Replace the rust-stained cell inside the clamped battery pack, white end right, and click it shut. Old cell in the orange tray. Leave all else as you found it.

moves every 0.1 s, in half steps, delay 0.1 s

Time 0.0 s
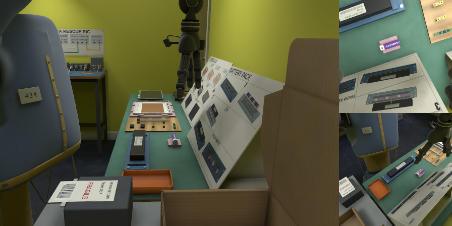C515 R516540492499600500531501595152t500408677i515590678m485590678e475431392

R498498502
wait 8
R498498502500498500500t500501500i500499500m500499500
R496500502500490500500t500509500i500491500m500491500
R492502500500482500500t500512500i500488500m500488500
R486504495500478500500t500511499i500489499m500489499
R482506493500476500500t500508499i500490499m500490499
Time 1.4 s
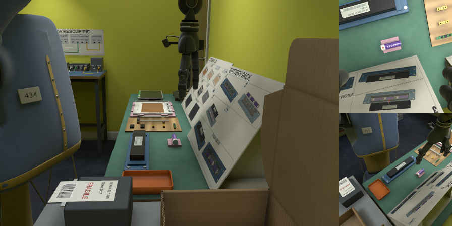C515 R515541491499600500520501598135t500420677i515578678m485578678e474431391

R482506493500474500500t500507500i500489500m500489500
R480506493500472498500t500506500i500488500m500488500
R476508491500470500500t500506500i500488500m500488500e490492490
R474510491498468500500t500507500i500488500m500488500
R470510489500466500500t500508500i500488500m500488500
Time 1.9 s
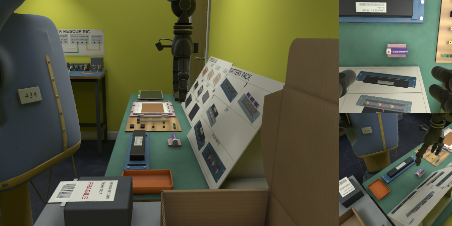C515 R510543488499600499495500600111t500429677i515562678m485562678e472429389

R471512487500466500500t500508500i500488500m500488500
R467514485500464500500t500509500i500488498m500488498
R465514485500464500500t500509500i500488492m500488492
R463514484500464500500t500510500i500488487m500488487
R459516482500464500500t500510500i500490485m500490485e487496479
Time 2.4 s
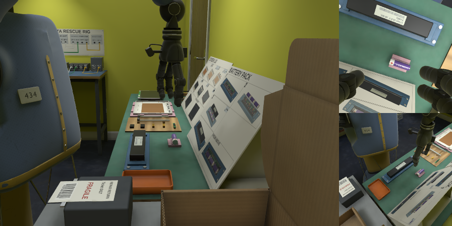C515 R501547483500600500459500591074t500444677i515540670m485540670e469428382

R457516482500462500500t500510498i500496493m500496493
R459516482500462500500t500512490i500498495m500498495
R459520480498462500500t500512485
R459522480500462502500t500511488i500498498m500498498
R461522484500462502500t500510499i500494498m500494498
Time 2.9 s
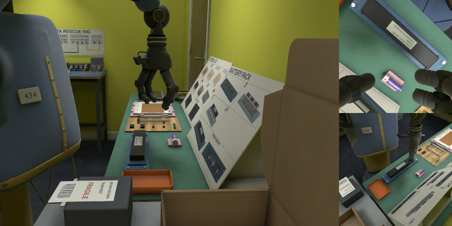C515 R490552478501600499432501573051t500461665i515535661m485535661e467427378

R465524485500464500500t500499500i500500499m500500499e497502486
R469528487500464500500t500500497i500501500m500501500e498502490
R472528489500464500500t500497496e502508490
R476528491500464500500t500499496
R480528493500466500500t500499498
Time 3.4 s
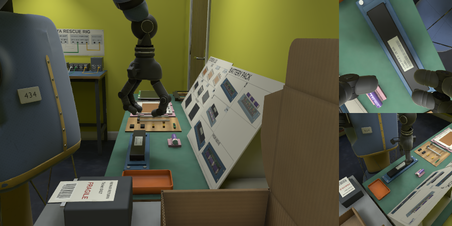C515 R482560473500600500411500546047t500464661i515534660m485534660e466428374

R484528495500466500500
R486526497500468500500
R492524498500470500500
R494522500500470500500
R494518500498472500500e508506504
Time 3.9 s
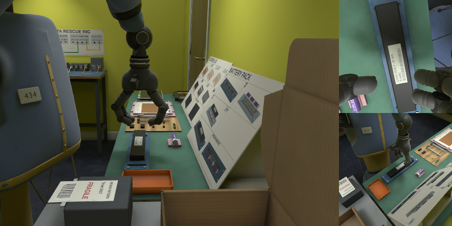C515 R479568472500600500401500516048t500464659i515534660m485534660e469432374

R496516500498474498500e506502506
R498514502500478498500e506504502
R498512502500480500500e506508498
R498506502500488500500e504506498
hold
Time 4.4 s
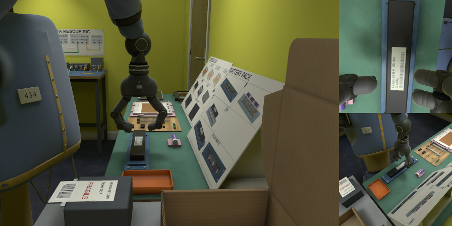C515 R478572471500600500400500494048t500464659i515534660m485534660e471433376

R500496504500500500500
hold
R498500502
R496506498
R496512496
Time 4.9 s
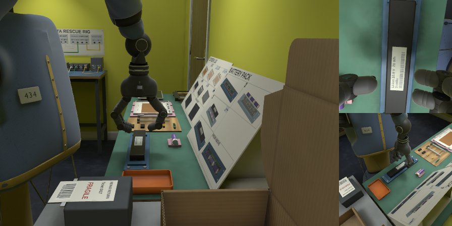C515 R478572471500600500400500494048t500464659i515534660m485534660e471433376

R496518494
R496522494
R496524498
R498524500
R498524502
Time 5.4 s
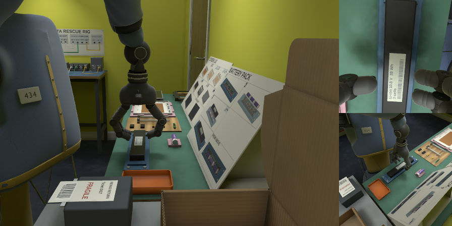C515 R478578470500600500400500494048t500464659i515534660m485534660e474437375

R498524502
R498520502e510514502
R498516502t500504500i500496500m500496500e508510500
R498510502t500505500i500495500m500495500e506508498
R500504502i500495500m500495500e504506496
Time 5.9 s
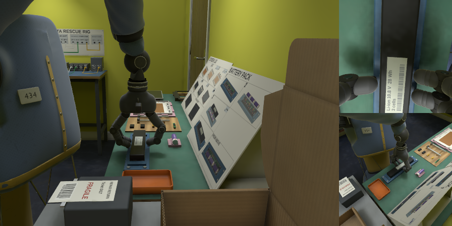C515 R478584470500600500400500494042t500467659i515531660m485531660e477441377

Rt500506500i500495500m500495500e502504496
Rt500503498i500498499m500498499
Rt500509496i500493497m500493497
Rt500515493i500488495m500487495
Rt500517492i500486494m500486494
Ri500485494m500485494
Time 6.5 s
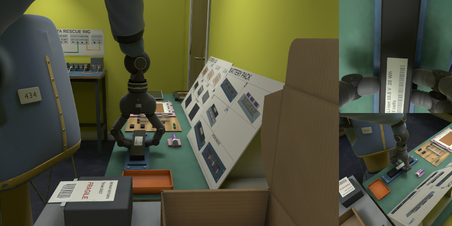C515 R478584470500600500400500494036t500471658i515529659m485529659e478441377

R498496504
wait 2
R498494504
R498490504
R498486504
R498484504
R500486504
R500482502
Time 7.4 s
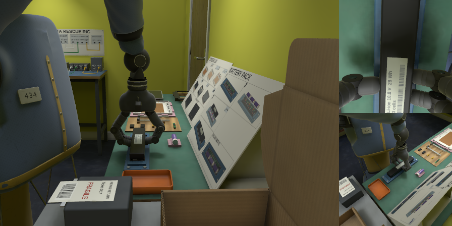C515 R477582470500600500400500494036t500471658i515529660m485529659e476440376

R504468500500498500500
R510460492500494500500e473478479
R535464473500494500500e471484465
R560476454498494500500e476498451
R574488443500494500500e480508447
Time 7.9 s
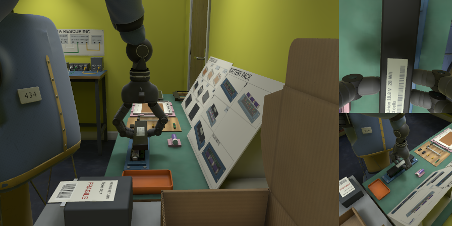C515 R481575467500600500400500490036t500471658i515529659m485529659e471435372

R579498439500492500500e484512451
R574504443498492500500e492514462
R566510447498494498500e495518470
R550512460498494498500
R533512473
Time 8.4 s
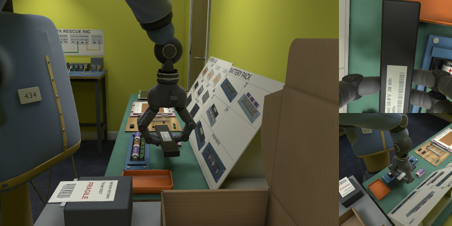C515 R501575451499600501401499484036t500471658i515529659m485529659e467439360

R516508489498498498500
hold
hold
hold
R500506498
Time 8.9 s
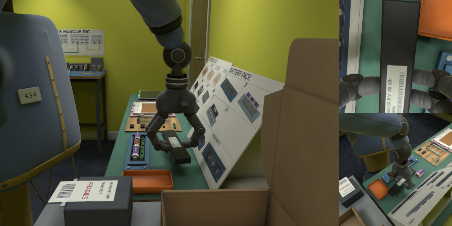C515 R506577448499600500402500482036t500471658i515529659m485529659e468440358

R500516494
R500522492
R500524492
R500528496
R500532500e516520501
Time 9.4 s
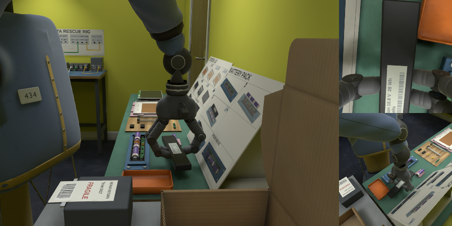C515 R506582446500600500402500482036t500471658i515529659m485529659e470443357

R498530502
R498524502500498500500t500512495i500489496m500489497
R498514502t500504498i500496499m500496499
Rt500499500i500501500m500501500
Rt500498500i500502500m500502500
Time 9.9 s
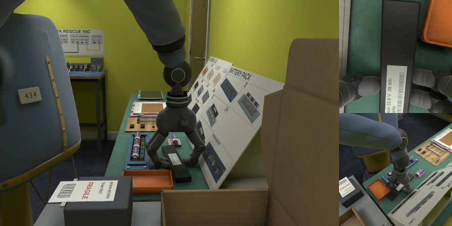C515 R506589445499600501402499481036t500470658i515529660m485529660e473448357

Rt500497500i500503500m500503500
Rt500497500i500504500m500503500
Rt500497500m500503500
hold
R500496502t500499500
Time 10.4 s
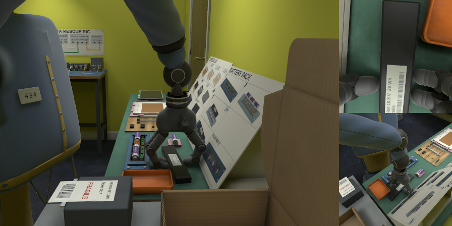C515 R506589445499600501402499481046t500465659i515534660m485534660e473448357

R500482502
R498464504t500503500i500496500m500496500
R486444511500502500500t500511500i500488500m500488500
R473432523500506500500m500488500e470458507
R452446540500506500500t500502500i500499500m500499500
